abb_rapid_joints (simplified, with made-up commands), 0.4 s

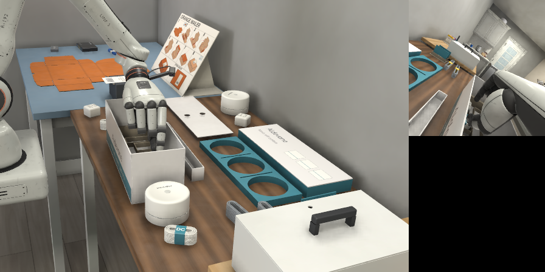R joints -18 16 125 -81 93 116, 473 -83 102, -2 -36 -93, -7 -93 36, 22, tips 22 35 177, 22 96 178, 9 63 94, -14 60 82, -32 59 74. Torso joints 472. Base. Camera 119 -1203 655, 37 84 -41, 92 -38 5
MoveAbsJ [-18.2,16.2,124.6,-81.2,92.9,116.1], v10, fine, tool0;
g_MoveTo 22.4;
Set_thumb [22.0,35.3,176.9];
Set_index [22.0,95.6,178.3];
Set_middle [9.5,62.5,93.7];
Set_ring [-14.2,59.7,81.7];
Set_little [-31.6,58.7,74.3];
Set_torso [472.5];
Set_base [0.0,0.0,0.0];

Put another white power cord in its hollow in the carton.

MoveAbsJ [-16.0,5.9,121.9,-83.0,101.3,101.2], v300, fine, tool0;
g_MoveTo 19.2;
Set_thumb [21.9,37.0,176.9];
Set_index [21.0,95.5,178.3];
Set_middle [8.5,60.2,102.8];
Set_ring [-13.9,57.1,93.1];
Set_little [-29.7,55.6,80.3];
Set_base [-0.1,0.0,0.0];
